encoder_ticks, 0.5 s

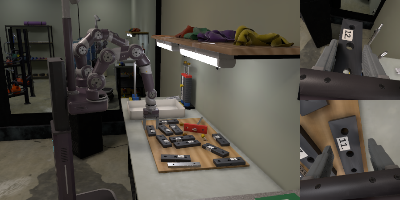R joints 13 26 42 98 0 14 -86, 380 -261 53, -1 0 -100, -95 30 1, 70. L joints 18 -12 52 73 111 -51 96, 451 488 429, 22 83 -51, 96 -26 -1, 50. Torso joints 792. Base. Camera -260 -1709 662, 39 88 -26, 92 -40 0
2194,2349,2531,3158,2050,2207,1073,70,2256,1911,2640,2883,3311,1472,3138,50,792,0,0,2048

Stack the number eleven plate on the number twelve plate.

2193,2402,2540,3119,2074,2185,1039,70,2258,2207,2504,2646,3359,1440,3058,39,792,0,0,2048
